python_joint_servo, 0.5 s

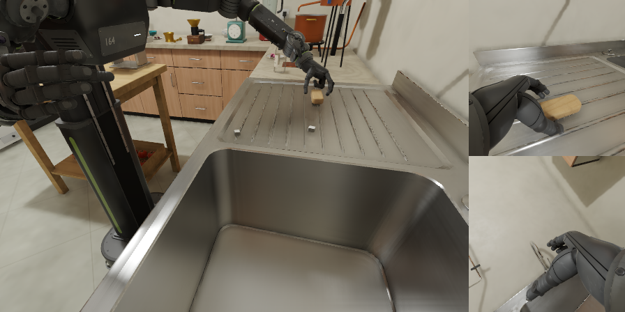R joints -40 18 45 142 72 -13 45, 367 -378 1138, 86 51 -2, 48 -79 38, 81, tips 13 -10 103, 18 89 104, 3 90 105, -11 90 102, -24 88 86. L joints 87 40 -120 62 -18 18 166, 677 213 931, 3 -64 -77, -100 -4 0, 61, tips 12 -2 105, 20 -76 105, 5 -76 106, -8 -33 56, -18 -32 50. Torso joints 766. Camera 592 -592 1203, -21 78 -58, 97 25 -2
right.servo_j([-0.694, 0.323, 0.793, 2.485, 1.248, -0.233, 0.787])
right.gripper.move(0.081)
right.move_thumb(0.013, -0.010, 0.103)
right.move_index(0.018, 0.089, 0.104)
right.move_middle(0.003, 0.090, 0.105)
right.move_ring(-0.011, 0.090, 0.102)
right.move_little(-0.024, 0.088, 0.086)
left.servo_j([1.512, 0.694, -2.099, 1.075, -0.313, 0.310, 2.890])
left.gripper.move(0.061)
left.move_thumb(0.012, -0.002, 0.105)
left.move_index(0.020, -0.076, 0.105)
left.move_middle(0.005, -0.076, 0.106)
left.move_ring(-0.008, -0.033, 0.056)
left.move_little(-0.018, -0.032, 0.050)
torso.move(0.766)

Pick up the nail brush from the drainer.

left.servo_j([1.485, 0.689, -2.080, 1.056, -0.309, 0.312, 2.871])
left.gripper.move(0.047)
left.move_thumb(0.013, -0.007, 0.105)
left.move_index(0.020, -0.066, 0.105)
left.move_middle(0.005, -0.067, 0.106)
